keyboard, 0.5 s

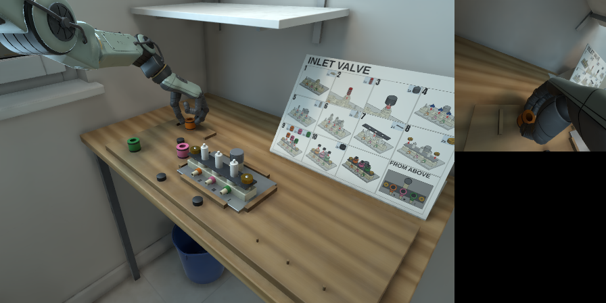R -133 390 864, 0 100 0, 99 0 17, 28, tips 20 32 149, 31 78 150, 8 79 150, -14 49 77. Base. Camera 448, -1 52 86, 100 2 0

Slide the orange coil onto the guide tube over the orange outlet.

> d10 r33 s40 q2 x16 thumb 0 4 -1 index -1 -1 -1 middle -1 -2 -1 ring 0 1 -6
